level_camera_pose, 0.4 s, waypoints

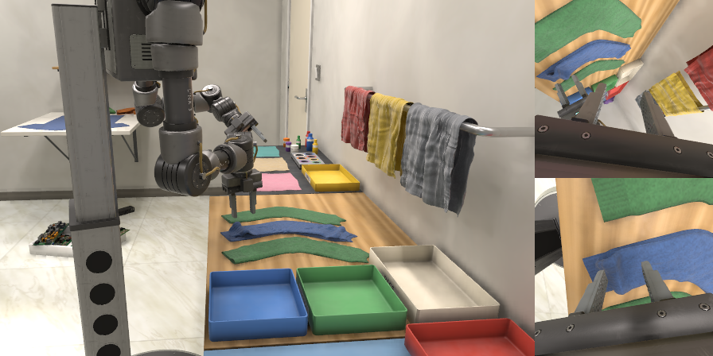R -67 469 1266, 4 100 6, 89 -6 45, 50. L -32 316 1505, 60 50 -63, 73 -67 16, 50. Base. Camera 537, 0 28 96, 100 -1 0
R483617567504600506589494545050 L492579626560550437573433516050 B500500500

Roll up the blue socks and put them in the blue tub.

R480618560500600500588500548050
